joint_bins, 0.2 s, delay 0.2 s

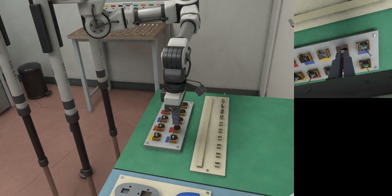R joints -22 95 99 115 90 80 87, 606 -254 854, 0 0 -100, 0 -100 0, 5. Torso joints 635. Base. Camera 752 -934 1346, -29 82 -50, 95 29 -8

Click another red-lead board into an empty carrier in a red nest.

129 127 130 128 130 127 127 0 128 128 128 128
